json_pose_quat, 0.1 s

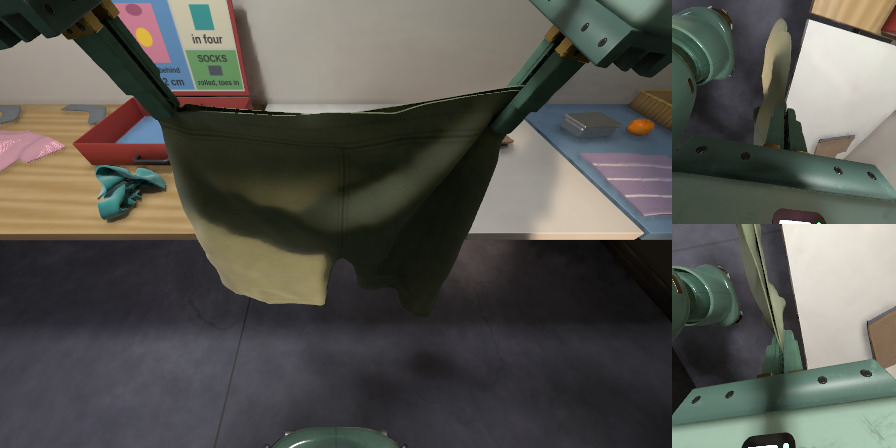R 451 -175 331, 18 17 -97, 98 1 18, 3. L 451 174 346, 17 -17 -97, 99 -1 17, 4. Base. Head 0 50. Camera 208 0 447, 64 0 -76, 0 -100 0
{"right": {"position": [0.451, -0.175, 0.331], "rotation": [0.004, 0.694, 0.709, 0.123], "gripper": 0.003}, "left": {"position": [0.451, 0.174, 0.346], "rotation": [0.121, 0.710, 0.693, 0.000], "gripper": 0.004}, "base": [0.000, 0.000, 0.000], "head": [0.000, 0.870]}

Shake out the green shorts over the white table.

{"right": {"position": [0.450, -0.175, 0.332], "rotation": [0.003, 0.694, 0.709, 0.123]}, "left": {"rotation": [0.120, 0.710, 0.694, 0.001], "gripper": 0.005}}
